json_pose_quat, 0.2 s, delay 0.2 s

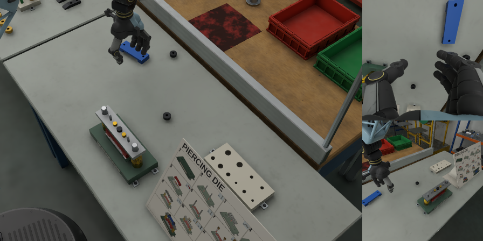R 713 297 999, -1 0 -100, 93 36 -1, 69, tips 0 -50 176, 30 42 178, 0 42 178, -30 43 178. Base. Camera 389 -820 2118, 26 54 -80, 90 -43 0
{"arm": {"position": [0.713, 0.297, 0.999], "rotation": [0.001, -0.565, -0.825, 0.004], "gripper": 0.069, "thumb": [0.000, -0.050, 0.176], "index": [0.030, 0.042, 0.178], "middle": [0.000, 0.042, 0.178], "ring": [-0.030, 0.043, 0.178]}, "base": [0.000, 0.000, 0.000]}

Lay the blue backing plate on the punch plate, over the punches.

{"arm": {"position": [0.754, 0.387, 0.960], "rotation": [-0.005, -0.545, -0.838, -0.008], "gripper": 0.063, "thumb": [0.000, -0.045, 0.176], "index": [0.030, 0.041, 0.178], "middle": [0.000, 0.041, 0.178], "ring": [-0.030, 0.041, 0.178]}}
